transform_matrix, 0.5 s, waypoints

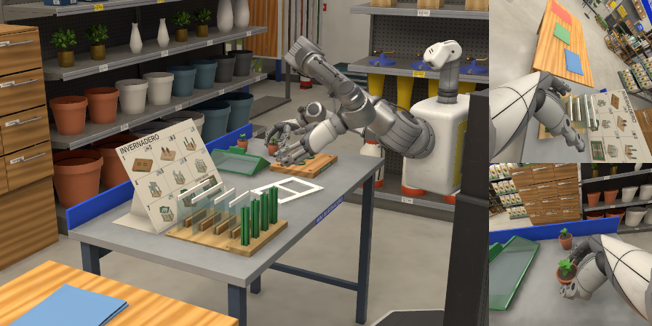R 852 -60 45, 2 66 -75, 100 -3 0, 52, tips 13 18 134, 26 85 135, 6 86 135, -11 44 70. L 283 546 308, 93 3 -36, 19 -88 43, 104, tips 9 10 133, 25 -112 135, 6 -113 135, -11 -113 131. Base. Camera -865 1965 865, 65 -69 -32, -73 -68 -1
right matrix: 0.026 0.999 0.021 0.852 0.747 -0.033 0.664 -0.060 0.664 -0.002 -0.748 0.045; gripper: 0.052; thumb: 0.013 0.018 0.134; index: 0.026 0.085 0.135; middle: 0.006 0.086 0.135; ring: -0.011 0.044 0.070
left matrix: 0.305 0.189 0.934 0.283 0.467 -0.884 0.026 0.546 0.830 0.428 -0.357 0.308; gripper: 0.104; thumb: 0.009 0.010 0.133; index: 0.025 -0.112 0.135; middle: 0.006 -0.113 0.135; ring: -0.011 -0.113 0.131
base: 0.000 0.000 0.000

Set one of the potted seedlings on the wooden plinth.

right matrix: 0.026 0.999 0.021 0.852 0.747 -0.034 0.664 -0.061 0.664 -0.001 -0.748 0.045; gripper: 0.046; index: 0.026 0.082 0.135; middle: 0.006 0.078 0.135; ring: -0.010 0.044 0.072
left matrix: 0.306 0.189 0.933 0.283 0.467 -0.884 0.026 0.546 0.830 0.427 -0.359 0.308
